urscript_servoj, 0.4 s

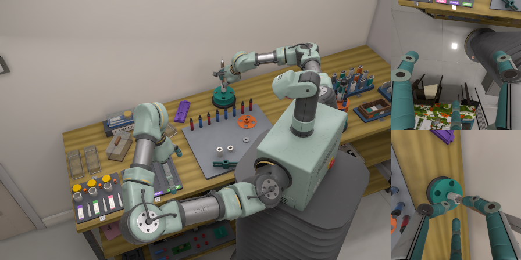R joints 70 62 -83 92 71 -70 129, 605 -457 160, 53 -17 -83, 25 -90 35, 34, tips 0 -11 147, 20 11 147, -35 21 146. L joints 129 62 -91 120 -109 139 -79, 337 302 464, 0 0 -100, 0 -100 0, 142, tips 0 82 147, 71 -41 147, -71 -41 147. Torso joints 427. Base. Camera -240 797 1429, 45 -52 -73, -81 -58 -8
servoj([1.2298, 1.0897, -1.4420, 1.6091, 1.2431, -1.2257, 2.2538]) # right
rq_move(193) # right
set_thumb([0.000, -0.011, 0.147]) # right
set_index([0.020, 0.011, 0.147]) # right
set_middle([-0.035, 0.021, 0.146]) # right
servoj([2.2474, 1.0745, -1.5851, 2.0947, -1.9107, 2.4263, -1.3830]) # left
rq_move(0) # left
set_thumb([0.000, 0.082, 0.147]) # left
set_index([0.071, -0.041, 0.147]) # left
set_middle([-0.071, -0.041, 0.147]) # left
set_torso([0.427])
set_base([0.000, 0.000, 0.0000])

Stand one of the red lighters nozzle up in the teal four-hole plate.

servoj([1.2434, 1.1059, -1.4378, 1.6452, 1.2629, -1.2598, 2.2719]) # right
rq_move(194) # right
set_index([0.020, 0.012, 0.147]) # right
servoj([2.2468, 1.0740, -1.5857, 2.0934, -1.9113, 2.4256, -1.3836]) # left
set_base([0.000, 0.000, 0.0005])
